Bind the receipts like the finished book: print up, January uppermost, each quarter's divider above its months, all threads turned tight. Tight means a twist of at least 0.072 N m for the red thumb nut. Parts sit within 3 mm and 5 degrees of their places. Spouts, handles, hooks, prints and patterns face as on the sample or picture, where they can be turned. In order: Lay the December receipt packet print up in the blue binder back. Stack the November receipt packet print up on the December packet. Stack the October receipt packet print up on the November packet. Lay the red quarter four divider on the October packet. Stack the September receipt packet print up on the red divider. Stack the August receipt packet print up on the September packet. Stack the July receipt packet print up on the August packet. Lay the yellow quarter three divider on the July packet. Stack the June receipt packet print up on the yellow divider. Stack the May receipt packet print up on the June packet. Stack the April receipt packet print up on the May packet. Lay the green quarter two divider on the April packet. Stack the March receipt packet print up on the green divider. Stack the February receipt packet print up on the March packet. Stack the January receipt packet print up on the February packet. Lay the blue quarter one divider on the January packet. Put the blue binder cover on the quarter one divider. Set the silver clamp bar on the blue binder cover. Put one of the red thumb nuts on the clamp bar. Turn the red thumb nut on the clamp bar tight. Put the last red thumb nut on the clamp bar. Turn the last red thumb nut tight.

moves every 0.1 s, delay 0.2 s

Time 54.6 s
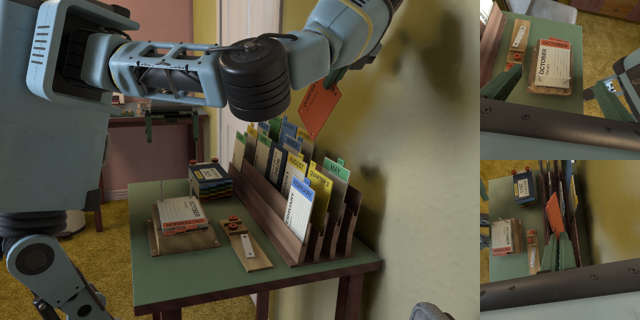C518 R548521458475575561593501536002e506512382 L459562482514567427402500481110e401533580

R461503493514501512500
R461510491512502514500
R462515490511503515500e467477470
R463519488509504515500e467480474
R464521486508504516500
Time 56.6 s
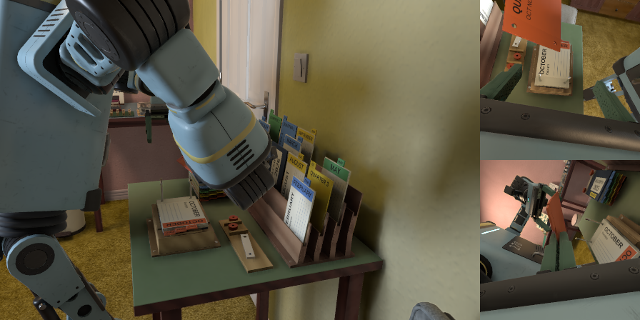C518 R483561436465511593546589507002e473492353 L459562481514567427402500481110e401533580

R485521496494504517500
R486520498494504517500
R487521500495504517500
R490518502496503515500
R494514503497502511500
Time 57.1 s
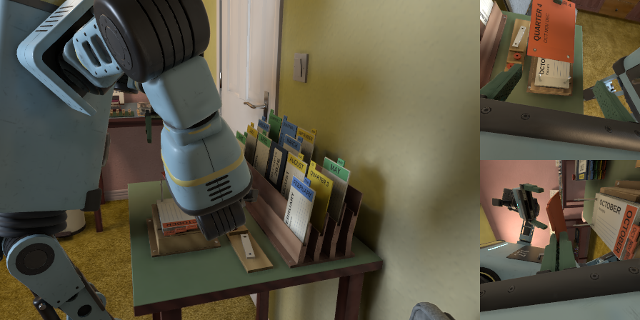C518 R474572435469509595514599496002e479497356 L459562481514567427402500481110e401533580

R496509502497502507500
R498503501
hold
hold
hold
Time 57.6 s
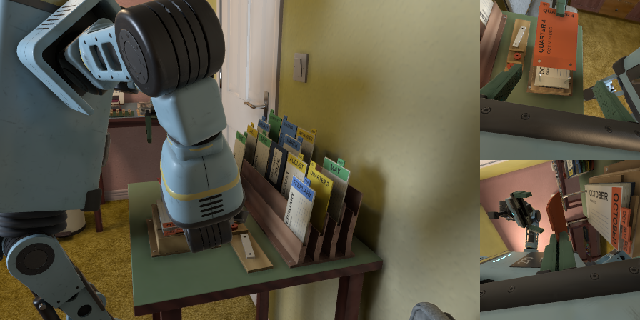C518 R472576436471509595503600492002e482500357 L459562481514567427402500481110e401533580

R496501507500501500500
R492501514
R492502514500501500500
R495504510
R498505505
R499506502
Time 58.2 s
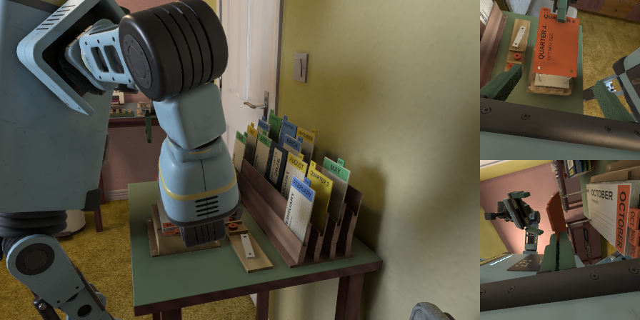C518 R470577441472509596503600491002e483502358 L459562482514567427402500481110e401533580

R499505500
R499503499
R500503500
R501503501
R502503500
